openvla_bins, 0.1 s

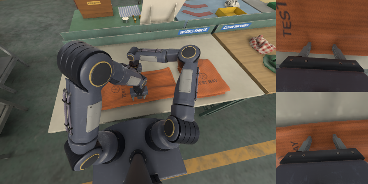R -29 -131 806, -1 47 88, 98 -16 9, 70. L 5 44 710, 0 48 88, 99 -15 8, 70. Base. Camera 671, 0 -48 -88

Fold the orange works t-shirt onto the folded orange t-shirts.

128 128 128 128 128 129 163 128 128 129 128 128 128 163 128 128 128
